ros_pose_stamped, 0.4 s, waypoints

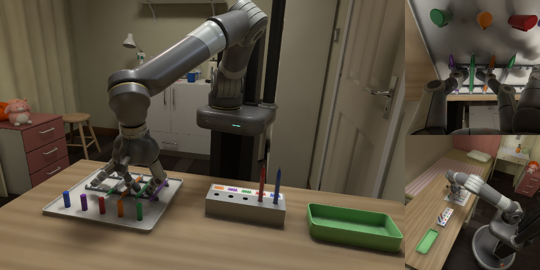R 613 -13 30, -22 -10 -97, 23 -97 5, 14, tips 0 -21 176, 30 125 157, 0 17 178, -30 125 157. Camera 1128 422 406, -85 -42 -32, -45 89 2
pose: {position: {x: 0.6126, y: -0.0134, z: 0.0305}, orientation: {x: 0.986, y: 0.111, z: -0.116, w: 0.037}}
gripper: {position: 0.0141}
thumb: {thumb_x: 0.0000, thumb_y: -0.0206, thumb_z: 0.1762}
index: {index_x: 0.0303, index_y: 0.1245, index_z: 0.1572}
middle: {middle_x: 0.0000, middle_y: 0.0168, middle_z: 0.1776}
ring: {ring_x: -0.0303, ring_y: 0.1249, ring_z: 0.1567}

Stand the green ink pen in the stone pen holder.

pose: {position: {x: 0.6127, y: -0.0135, z: 0.0300}, orientation: {x: 0.986, y: 0.115, z: -0.116, w: 0.036}}
gripper: {position: 0.0000}
thumb: {thumb_x: 0.0000, thumb_y: -0.0162, thumb_z: 0.1753}
index: {index_x: 0.0303, index_y: 0.1240, index_z: 0.1571}
middle: {middle_x: 0.0000, middle_y: 0.0112, middle_z: 0.1778}
ring: {ring_x: -0.0303, ring_y: 0.1248, ring_z: 0.1566}
